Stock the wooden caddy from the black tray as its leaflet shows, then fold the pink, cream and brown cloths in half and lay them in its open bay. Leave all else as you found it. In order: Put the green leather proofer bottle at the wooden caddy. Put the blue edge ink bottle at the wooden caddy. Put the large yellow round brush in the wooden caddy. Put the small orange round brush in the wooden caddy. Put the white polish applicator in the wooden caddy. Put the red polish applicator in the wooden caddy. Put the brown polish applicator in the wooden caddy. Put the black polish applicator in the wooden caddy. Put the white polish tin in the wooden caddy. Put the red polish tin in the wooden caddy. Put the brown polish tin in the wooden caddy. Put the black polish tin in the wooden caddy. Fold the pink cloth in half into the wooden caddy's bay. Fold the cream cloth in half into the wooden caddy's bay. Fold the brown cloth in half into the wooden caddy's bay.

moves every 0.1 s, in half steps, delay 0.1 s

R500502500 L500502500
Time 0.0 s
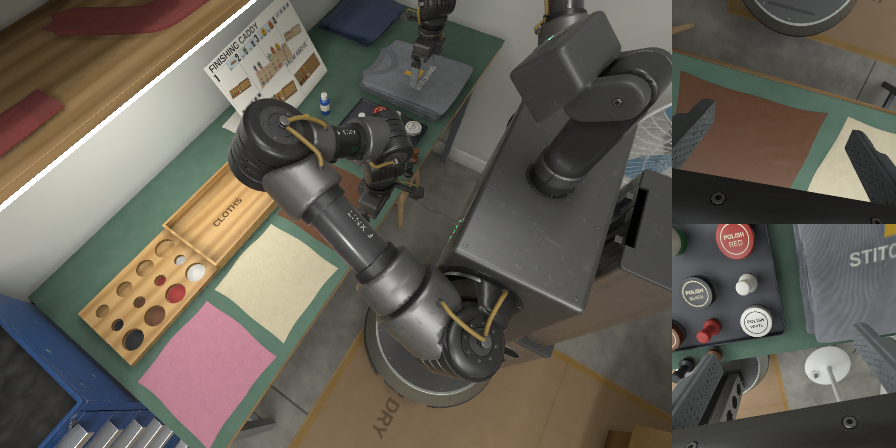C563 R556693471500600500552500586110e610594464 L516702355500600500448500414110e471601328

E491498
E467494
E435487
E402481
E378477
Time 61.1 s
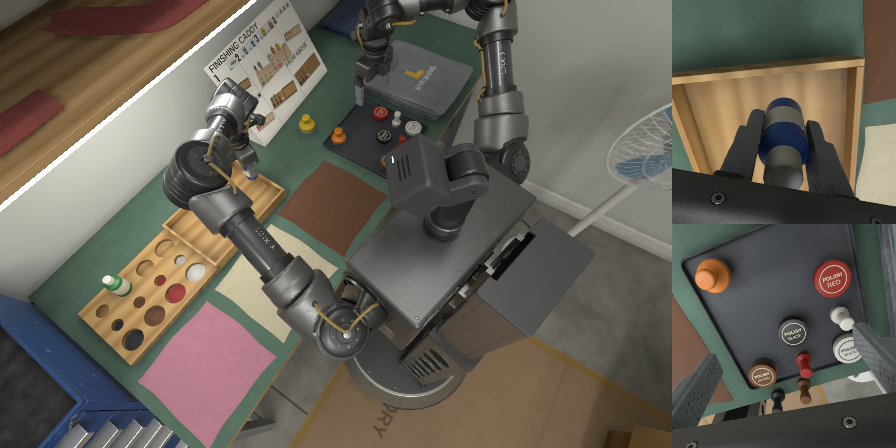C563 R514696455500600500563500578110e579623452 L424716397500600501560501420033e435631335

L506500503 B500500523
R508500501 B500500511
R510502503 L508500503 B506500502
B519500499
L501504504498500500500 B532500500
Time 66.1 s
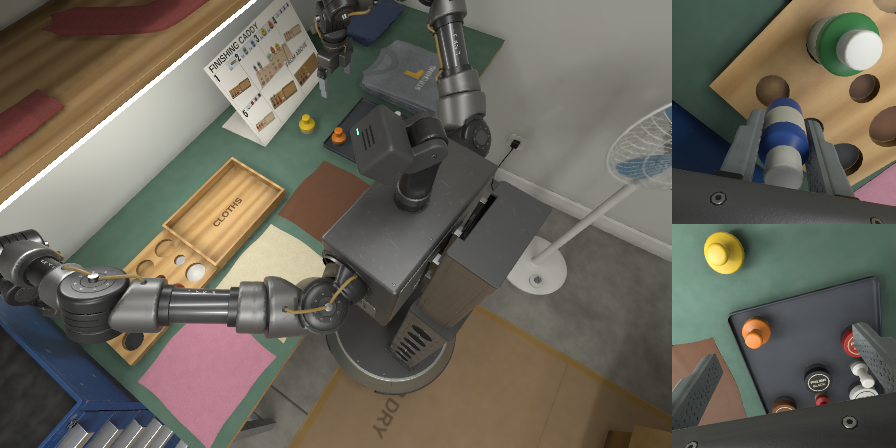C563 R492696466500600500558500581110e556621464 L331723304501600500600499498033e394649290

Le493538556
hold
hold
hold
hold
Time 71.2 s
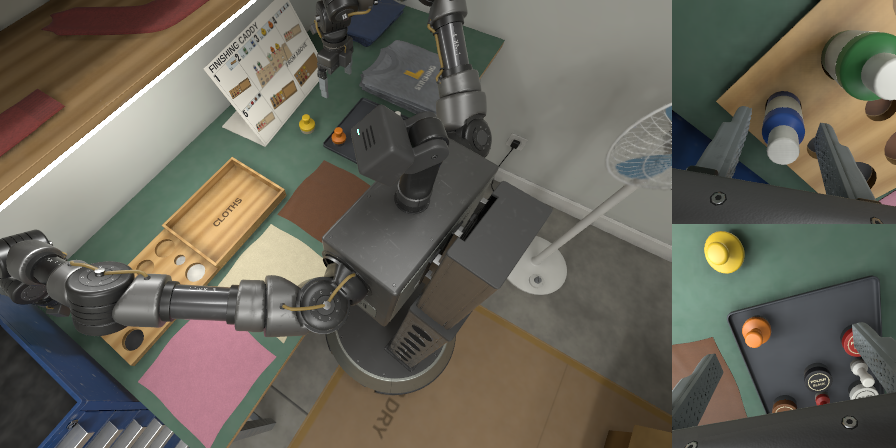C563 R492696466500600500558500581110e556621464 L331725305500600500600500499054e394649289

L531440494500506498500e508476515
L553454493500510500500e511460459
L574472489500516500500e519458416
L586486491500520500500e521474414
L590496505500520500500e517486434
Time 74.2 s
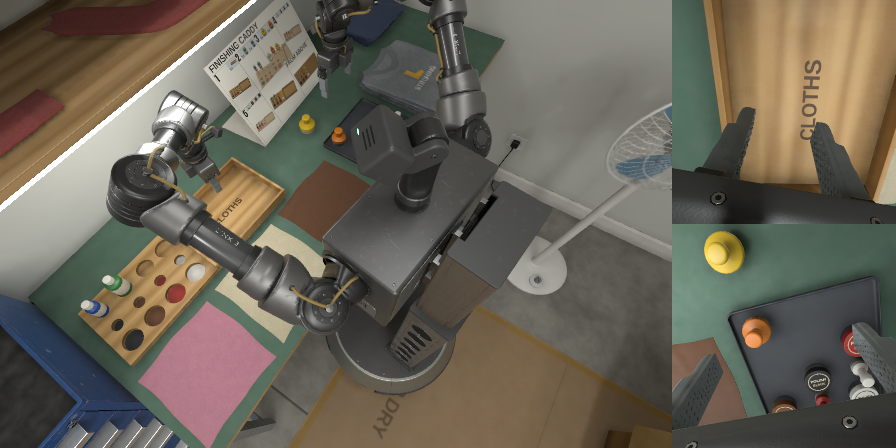C563 R492696466500600500558500581110e556621464 L403716394499600500565500424048e413630332

L531502558500514500497
L526502548500512500500
L522502535500508500500
L517502522502506500500
L509502509
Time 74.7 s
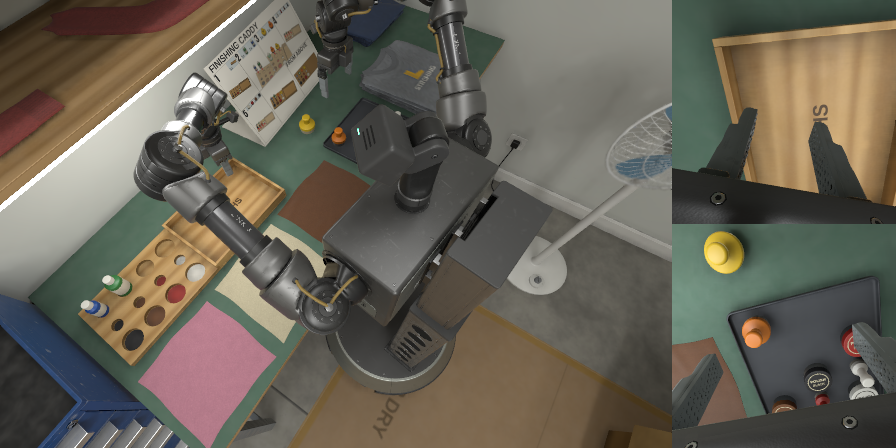C563 R492696466500600500558500581110e556621464 L409716406500600500557500418045e420631343

hold
L502502498
hold
hold
B496500500
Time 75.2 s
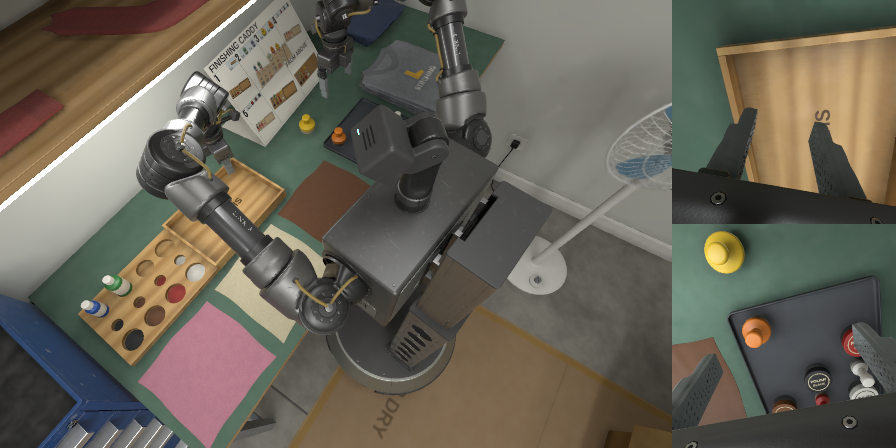C563 R492696466500600500558500581110e556621464 L409716407499600500557501418045e420631343

B483500500
B468500500
B459500499
B460500499
B469500499
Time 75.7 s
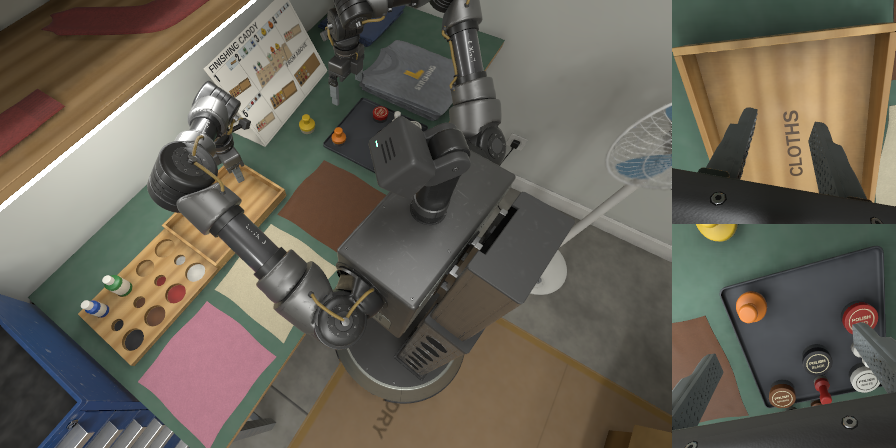C563 R505696455500600500558500581110e569621453 L422716395499600501557501418045e432631332

B484500499
B495500493
B501500486
B502500476
R513494495 B502500465
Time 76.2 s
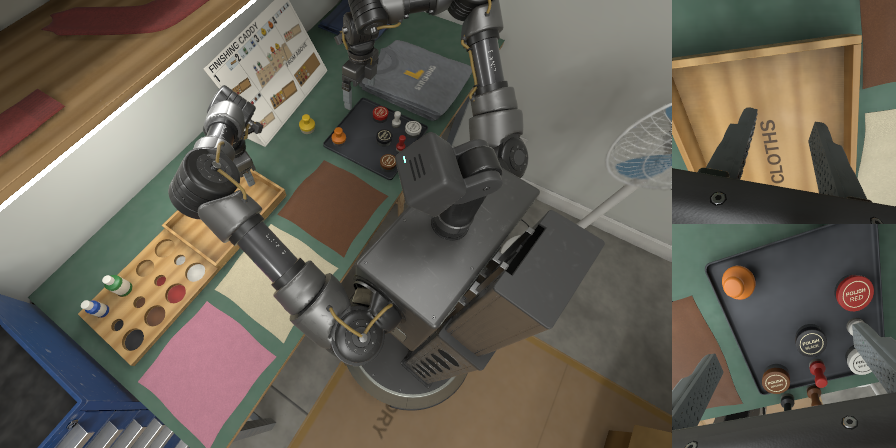C563 R510697455502600499562499579110e576622450 L425718399501600500553500415045e437633338

R532492497 L528484498 B501500455
B500500445
L522496512 B499500436
B500500432
R491498493 B500500428
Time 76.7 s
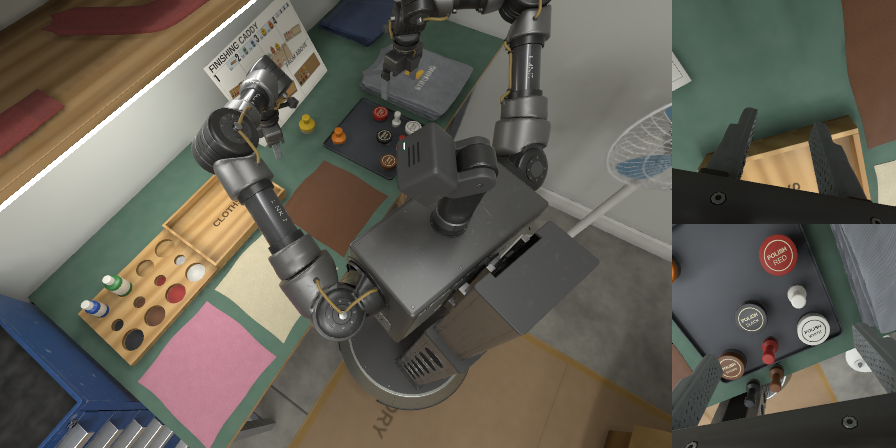C563 R547696461500600499578501563110e609623443 L451716426499600500534501406045e447632364

L491504493 B500500425
R498502500 B500500422
B501500422
B500500423
B500500426
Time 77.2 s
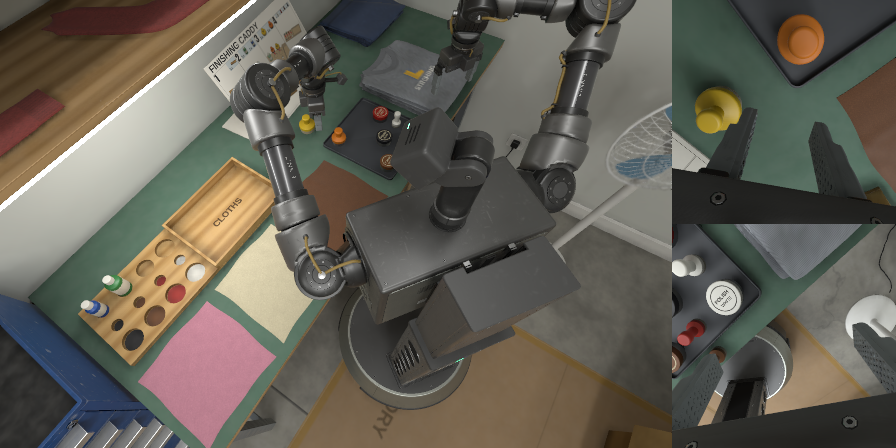C563 R588696458500600499592500538110e645623422 L486717452500600500505500400045e466632393

B500500431
B500500439
B499500447
B500500455
R503502498 B500500465
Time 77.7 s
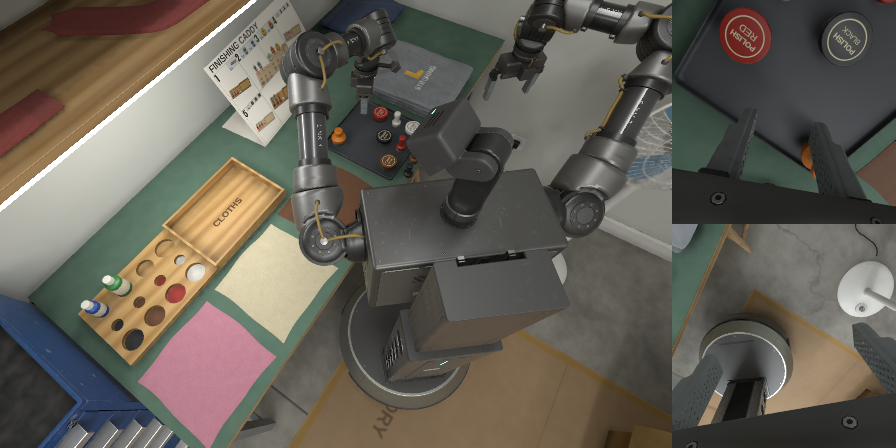C563 R619696447500600500599500517110e667623400 L518717464500600500483500401045e487632411

R506502495 L506498495 B499500476
R503502495 L503498495 B499500487
R497500497 L496500495
hold
hold
